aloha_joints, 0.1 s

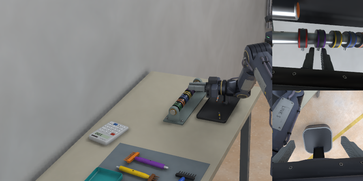R joints -31 30 2 85 -18 77 38, 444 -34 250, 0 0 -100, 0 -100 0, 110. L joints -20 81 -17 65 -109 78 -38, 705 222 84, 62 78 -1, -78 62 -1, 16. Torso joints 539. Camera -886 1056 1032, 83 -30 -47, -38 -92 -9
[-0.342, 1.417, -0.293, 1.134, -1.894, 1.353, -0.664, 0.14, -0.539, 0.515, 0.028, 1.489, -0.317, 1.343, 0.669, 1.00, 0.539]

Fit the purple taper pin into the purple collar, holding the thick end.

[-0.353, 1.397, -0.285, 1.158, -1.894, 1.364, -0.666, 0.14, -0.539, 0.515, 0.028, 1.489, -0.317, 1.342, 0.669, 1.00, 0.539]
